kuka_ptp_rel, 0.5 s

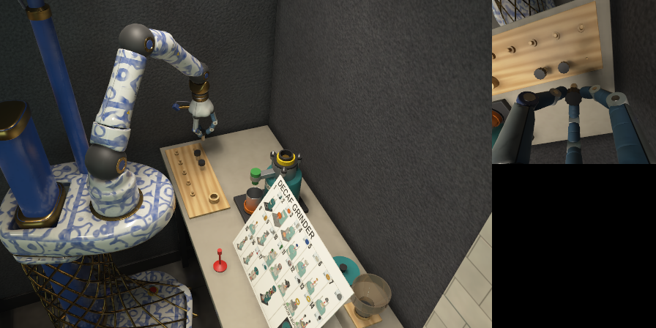R joints -64 34 -10 104 7 43 -11, 318 386 933, 1 0 -100, 47 88 0, 21, tips 0 -20 146, 16 9 146, -15 9 146. Torso joints 577. Base. Camera 376 -935 1957, 6 74 -67, 100 -6 2

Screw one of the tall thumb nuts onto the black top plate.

PTP_REL {A1 15.17, A2 -5.34, A3 4.48, A4 -4.03, A5 -4.78, A6 9.05, A7 -39.94}
GRIP(6.5)
